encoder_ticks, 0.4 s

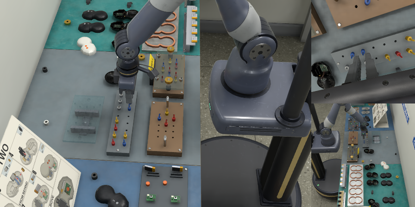R joints -10 38 104 0 38 11, 441 71 882, 1 1 -100, 2 100 1, 13. Torso joints 528. Base. Camera 313 1020 1902, 3 -67 -74, -100 -5 0
1930,2481,3229,2053,2476,2176,13,528,0,0,2048

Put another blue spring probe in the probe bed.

1933,2503,3223,2052,2458,2174,13,528,0,0,2048
